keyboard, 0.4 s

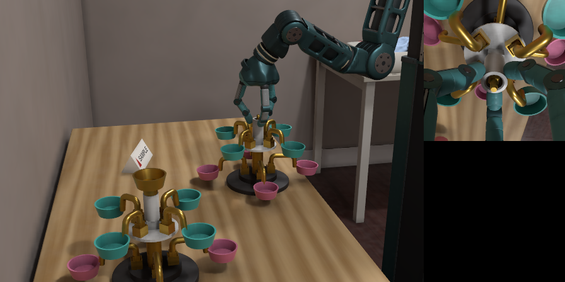R 109 421 1331, -2 100 0, 96 1 -28, 24, tips 0 -20 152, 17 10 152, -18 10 151. Base. Camera 598, -1 34 94, 100 2 0

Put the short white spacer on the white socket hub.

> z2 thumb 0 -4 1 index 3 4 1 middle -4 4 1
